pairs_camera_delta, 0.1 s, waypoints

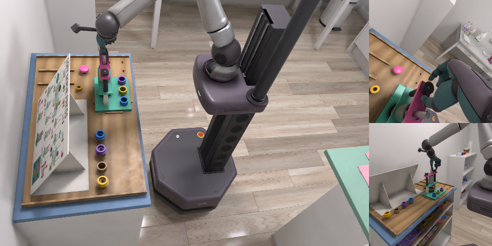R -323 -292 1263, -17 58 80, -18 -82 55, 24, tips 15 20 124, 15 74 125, 6 44 73, -10 41 65, -22 40 58. Base. Camera 1116, 17 -58 -79

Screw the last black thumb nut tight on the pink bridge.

position x=+1 y=+0 z=+0 rotation rx=+3.8 ry=-12.4 rz=-17.0 thumb thumb_x=+0 thumb_y=+0 thumb_z=+0 index index_x=+0 index_y=+0 index_z=+0 middle middle_x=+0 middle_y=+0 middle_z=+1 ring ring_x=+0 ring_y=-1 ring_z=+1 little little_x=+0 little_y=+0 little_z=+1 | base forward=+0 left=+0 turn_left=+0.0
